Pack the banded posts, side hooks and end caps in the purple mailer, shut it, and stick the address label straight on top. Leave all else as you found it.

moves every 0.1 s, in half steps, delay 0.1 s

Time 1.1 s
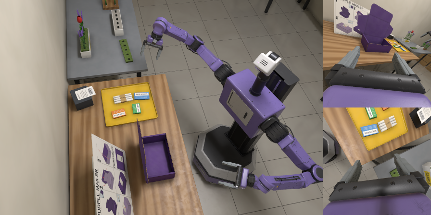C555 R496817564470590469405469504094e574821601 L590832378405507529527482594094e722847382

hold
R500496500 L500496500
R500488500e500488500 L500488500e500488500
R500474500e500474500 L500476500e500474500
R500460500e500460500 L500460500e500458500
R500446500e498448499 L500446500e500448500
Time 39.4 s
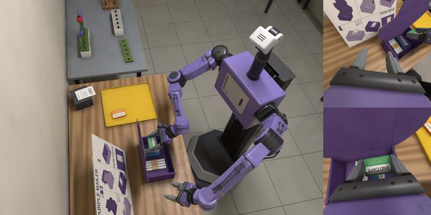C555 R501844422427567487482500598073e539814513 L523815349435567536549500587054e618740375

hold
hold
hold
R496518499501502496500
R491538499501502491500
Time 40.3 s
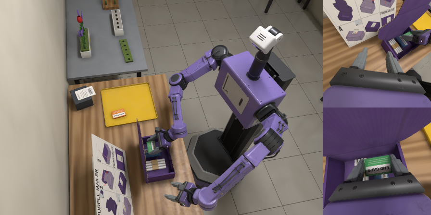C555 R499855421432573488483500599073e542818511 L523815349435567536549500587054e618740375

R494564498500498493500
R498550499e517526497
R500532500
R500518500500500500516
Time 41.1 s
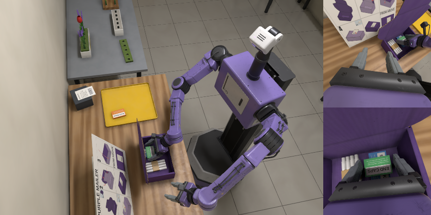C555 R498867420435575489483500598089e545822510 L523815349435567536549500587054e618740375

hold
hold
hold
L497500500499500502500
L492500504499502504500
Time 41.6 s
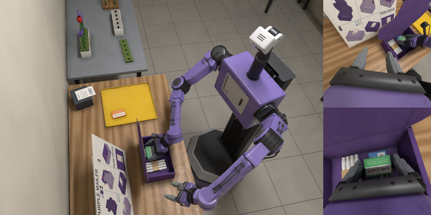C555 R498867420435575488483500598089e545822510 L523815349435567536549500587054e618740375

L483500510499502512500
L472500515497504518500
L461498521495504524500e497512490
L449496523494504530500e495516489
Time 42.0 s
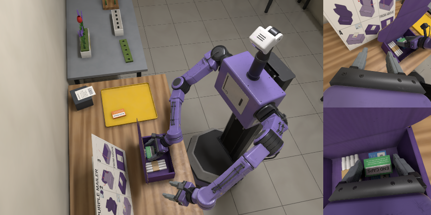C555 R498867420435575488483500598089e545822510 L519815351431562537550505586054e618741374

L443494525492504536500
L437492526489502539500
L434490524487498542500
L434488520484494543500
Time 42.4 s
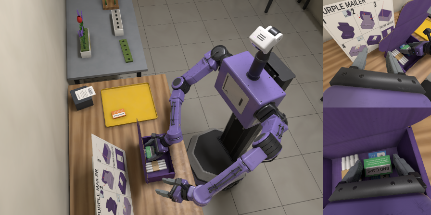C555 R498867420435575488483500598089e545822510 L509814355420549535549519585054e617745371

L435486515480490542500
L439486510478486538500
L443486504476482534500
L452488498473480528500
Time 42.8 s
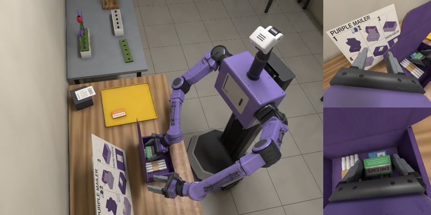C555 R498867420435575488483500598089e545822510 L499812357409534525538538584054e618751367

L461494492472478519500e518546468
L472498488472480512500e520548468
L482500487472482505500e523550467
L492502487473486496500e526548470
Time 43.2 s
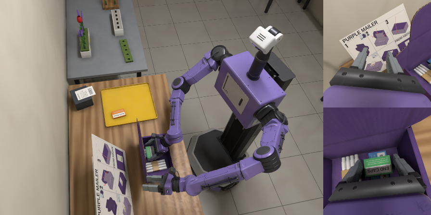C555 R498867420435575488483500598089e545822510 L494811356405529510525554581054e620758362

L501506488476488488500e529548469
L513512485483492478500e532550472
L527522480496494468500e534550473
L541528473511496461500e540550475
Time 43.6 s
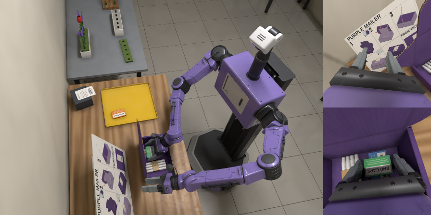C555 R498867420435575488483500598089e545822510 L495813353408538501525559577054e625766358

L555532471524496456500e538546478
L566528473533498457500e534542480
L571522479539500459500e536536484
L574514489541504463500e532534486
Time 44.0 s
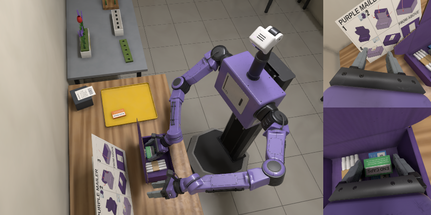C555 R498867420435575488483500598089e545822510 L504818348418558507535540585054e631773354

L572504495540508467500e530528489
L569496500537510472500e529528491
L564490504534510480500e526522491
L557486506529510484500e522514493
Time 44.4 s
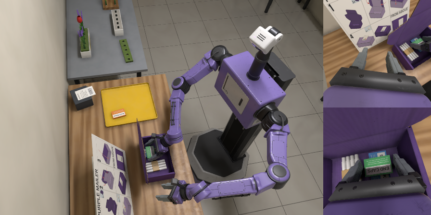C555 R498867420435575488483500598089e545822510 L515818348429567523543516589054e636777353

L547484506525510489500e518510496
L538484505521508491500e512508496
L527488504515506493500e507508497
L518494503
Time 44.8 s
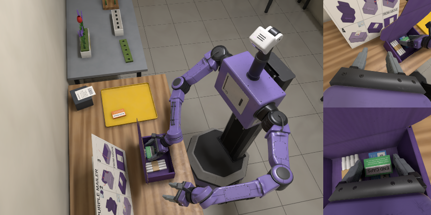C555 R498867420435575488483500598089e545822510 L522815349434567534548502588054e639779352

L509498501504502498500
hold
hold
hold
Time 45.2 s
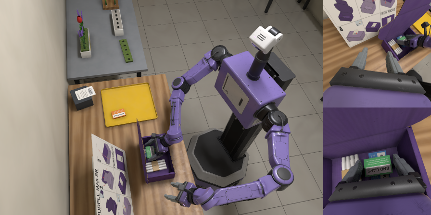C555 R498867420435575488483500598089e545822510 L523815349435567536549500587054e639779352

R502486501 L490500510501504498500
R504468501 L478500521500508497500
R506434502 L453498542498514496500
R509408504 L430498561496518495500
R510392510500494500500 L415498575496522495500
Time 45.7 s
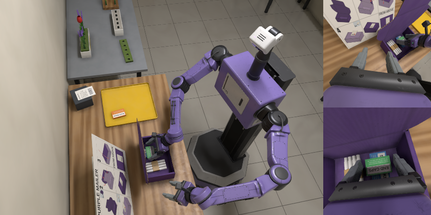C555 R499861420435575488482500598089e542819511 L519815352438568539553500585054e632778354

R510390517500488500465e466460530 L410500578496524495500
R504402530499476502500 L425498567498520496500
R501414540499466502500 L444498551498514496500
R498428548499458502500 L469498530498508499500
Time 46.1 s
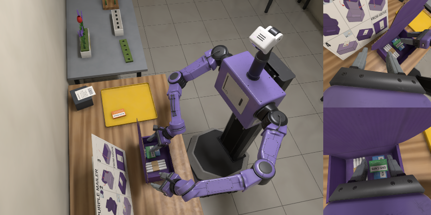C555 R500844423436575483475501597054e537813518 L506815364445570545563499578054e616777360

R499434553498454503500
R498438555498452503500
R498438555498452503500
R498438555498452503500
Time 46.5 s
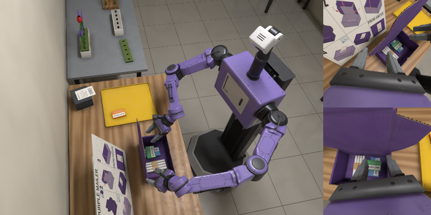C555 R500834431441574467452501588054e534812533 L503815366446571546564499576054e614777362

R495438555498452503500e502494594
R486440554498450503500e506494585
R473440552498450503500e506488578
R455440546498452503500e501470572
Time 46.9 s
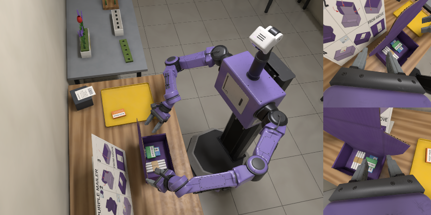C555 R498825440451572452431501572054e534811547 L503815366446571546564499576054e614777362

R443444543498456503500e496454561
R444454534498464503500e495454548
R455466525496474502500e496460534
R472480515497484500500 L500500500
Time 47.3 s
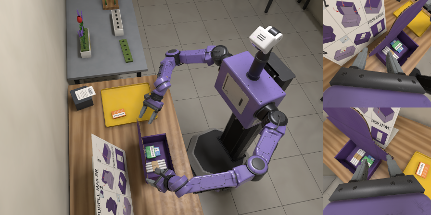C555 R490816446462571441416500554054e534804555 L503815366446571546564499576054e614777362

hold
hold
hold
hold
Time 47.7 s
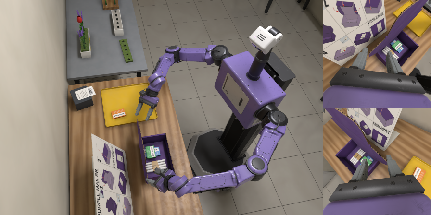C555 R488815447465571438413500550054e534803556 L503815366446571546564499576054e614777362

hold
R491512489 L490514515
R483526476500498500500 L478528528500498500500
R475542463 L466544537
R471552455 L459552540
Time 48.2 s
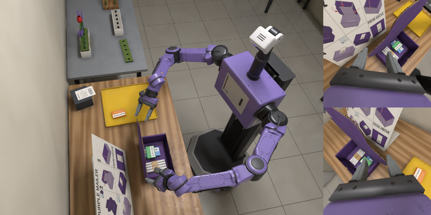C555 R486817445465570438413501549054e533804553 L501817369446571546564500577054e612779363

R474554454500502500500 L460552535500496500500
R480548459500508500494 L465546532500492500494
R492532473499520502500 L481532523498480499500
R504516483499530502500 L497522518498470499500
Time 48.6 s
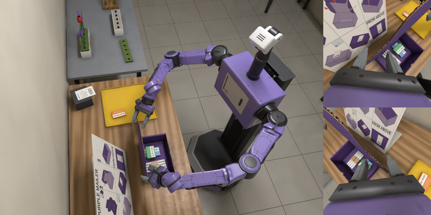C555 R482825438465571439414501551048e533807547 L495824374445571544562500578048e608782366

R510506493499540502500 L509508511500460500500
R515502496500544500500 L514502508500456500500
R515500496500546500500e497502473 L514500508502456501500
R515500496500546500500 L511500508502456501500
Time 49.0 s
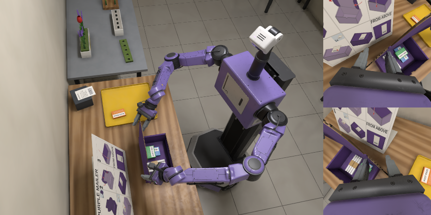C555 R484826437453571447426500567048e532807544 L496826376437571531544500590049e615780361

R513500495500546500500 L510500510502456501500
R513500495500548500500 L511498513500454500500
R512498494500548500500 L510498514500454500500
R513498492500548500500 L508498513500454500500
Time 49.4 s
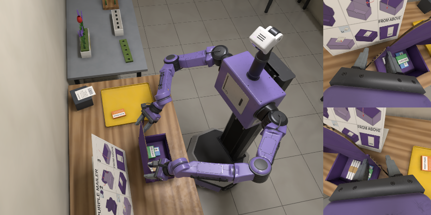C555 R486826437442571461444500583049e531806538 L498826377432571515522500598049e618774360

R511498491500546500500 L508498513500454500500
R511498491499546502500 L506498512500456500500
R513496492499544502500 L508498513500456500500
R515496493500542500500 L509496511500458500500
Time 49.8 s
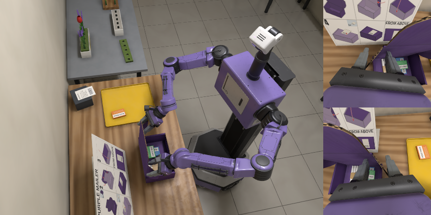C555 R488826435434571476466500594048e530802530 L499826379430571499498500600049e617769361

R513496495500536500500 L507496510500464500500
R510496497500528500500 L505494506499472502500
R508496499
L502496501
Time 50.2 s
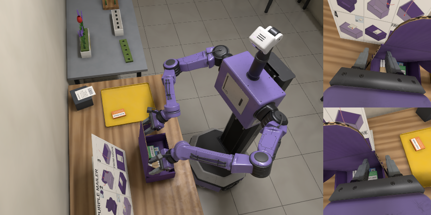C555 R489826435430571488484501599048e530799524 L500826380431571486480500598048e615766363

R503498500
R501498498500502500500 L502500501500498500500
hold
R500498500500502500460 L500500500500498500460
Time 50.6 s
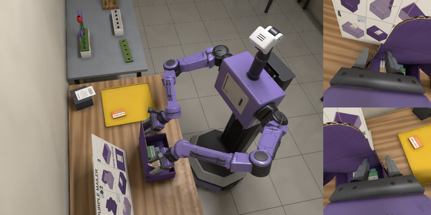C555 R490826435430571490486501599048e530799523 L500826380431571484477500597048e615766363

R500498500500500500460 L500500500500500500460
R500500500500500500460 L500500500500500500469
R500500500500500500484
L500500500
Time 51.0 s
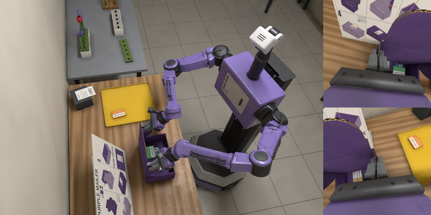C555 R490825435430571490487501599007e530799523 L500825380431571484477500597007e615766363

hold
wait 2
R504502501499500504500 L504502501499500504500
R510504503499500512500e502510504 L510504503497500510500
R521508505497500522500 L520508502495498521500
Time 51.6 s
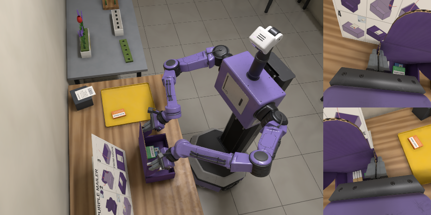C555 R490825435429570490487501599007e530799523 L501826380430570484477500597007e616766362

R531510505497500532500 L529512504492498529500
R537514507495500538500 L537516507492500536500
R540518506494500543500 L540520506491500540500
R540520506494500543500 L540522509492500543500
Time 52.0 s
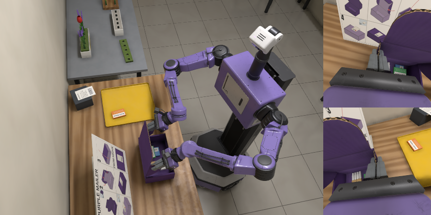C555 R494827436418557489487500599007e530801525 L505827381420557480477500597007e623771358

R538524505494500543500 L540524509492500543500
R537526507494500543500 L537526509491500540500
R535528505495500541500 L536530508491500537500
R534532504497500535500 L536532508491500533500
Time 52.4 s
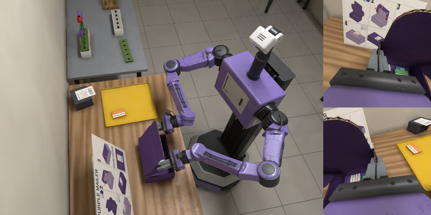C555 R500830437407536487487501599007e531801524 L511830382409536478476500597007e629781355

R534536504498500528500 L534536507493502527500
R532538503498500523500e510518475 L531540508497502522500
R529542504499500519500 L529542508497502518500
R526546501498500516500 L526546509496500517500
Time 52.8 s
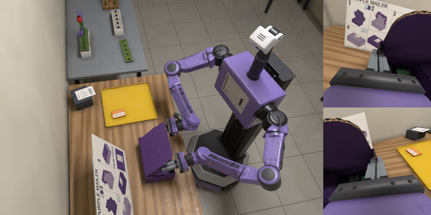C555 R506835438403519487487501599007e532803521 L516835383405520477477500597007e632789354

R523548502500500514500 L523548506497500515500
R522550501500500514500 L520550507495500514500
R517548500500500514500 L518550506495500514500
R514546500501500513500 L514546505496500512500
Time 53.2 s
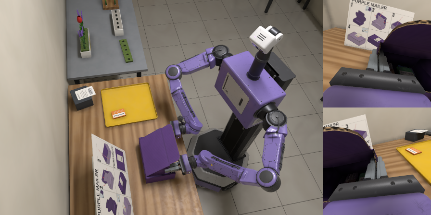C555 R509842439401510487487501599007e534806517 L520842384403510477477499597007e632795355

R513540499502500511500 L511542505497500510500
R508528499 L507530505
R505518496502500504517 L505518503499500502517
hold
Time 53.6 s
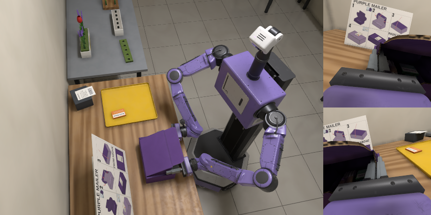C555 R511847439401503487487501599007e535808515 L522847384403504477476499597007e631799356

L500504500498500499500
R500500500501500498500
hold
L500500500
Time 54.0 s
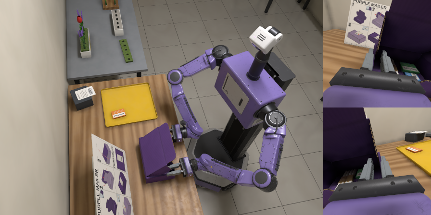C555 R511848438401503487487500599024e536809515 L522848384403504477477500597024e631799356

hold
hold
R513498506500498500500 L515498506500502500500
R530496514501494498500 L530494514501504498500
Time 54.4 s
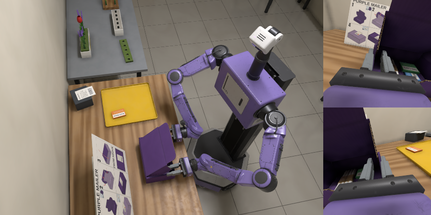C555 R511848439401503487487500599024e536809515 L522848384403504477477500597024e631799356

R549490525499488494500 L552486527502508494500
R561484536500482490500 L562476537502508487476
R544478546497476483500 L554460545505508476500
R521474554495472477500 L533446553506504467500
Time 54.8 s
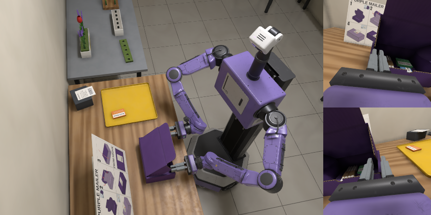C555 R519846443403508478478501598024e533806520 L530845389402510481480500598000e638795353

R497472557492470470500 L515436558507502459500
R484470557490468466500 L506432561508502454500
R478474548491466464500 L505430562509502450500
R472478536489466463500 L506430563509502450500
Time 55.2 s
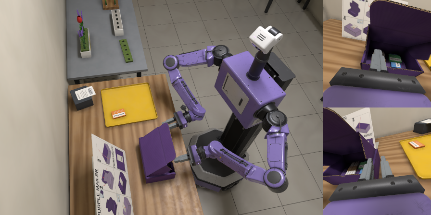C555 R518842452410523462463510592024e530800543 L532835398407533482481500598000e638785352

R467488518489464463500 L506430563510502448500e461428509
R460498504489464463500 L508430562510502448500e457424516
R454504492489464463500 L508430562510502448500e453422521
R450508484489464463500 L509428563510500448500e445420529
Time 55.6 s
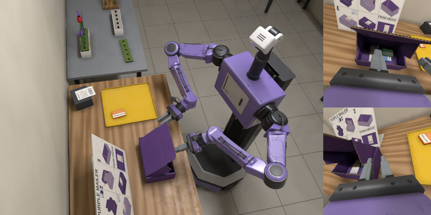C555 R512841454425537445450523583024e533795562 L533824407419557485482500598000e632774354

R448508480491464464500 L510426561510500448500
R448508480492464463500 L510426561510500448500
R448508480492466463500 L508428562511500449500
R450506481491466461500 L500432562511500449500
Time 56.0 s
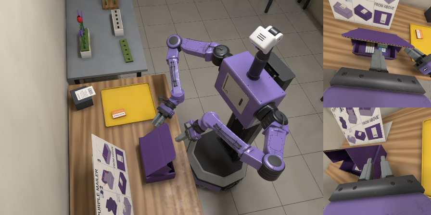C555 R504842450445547431441538572024e536790568 L534813416438578488482500598000e623762360

R450506481489464463500 L482446563510500451500
R452506478489464463500 L460462563509500453500
R452504478488464465500 L434486561508500457500
R446500479487468466540 L416502556509500463500
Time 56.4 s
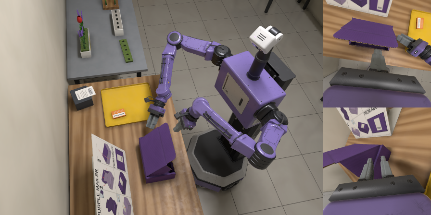C555 R498844447471552420438554557024e534781565 L530806426460591492482500598000e610755370

R436494486489470467540e479348353 L422512545508500471500
R430490492490470469540e487388349 L438512532505500479500
R436488494492468470529e490448365 L462510519
R449492493493468468500e490500393
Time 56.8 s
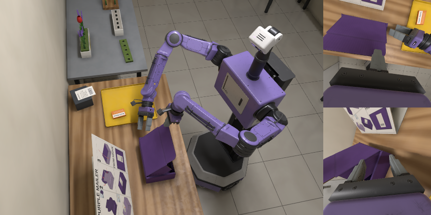C555 R488844445494549413441568543089e530763543 L519807432474596495482500598000e599755382

R464498492495472472500e490530421
R476500493498478479500
L498500499
hold
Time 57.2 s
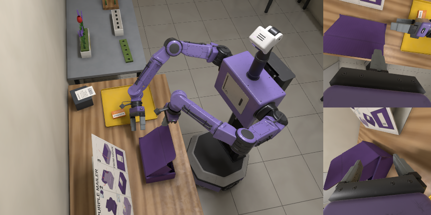C555 R482844443512547413445577534089e529767533 L518808433474597495482500598000e598755383

hold
R500500500
hold
hold
R503504485 L503500500
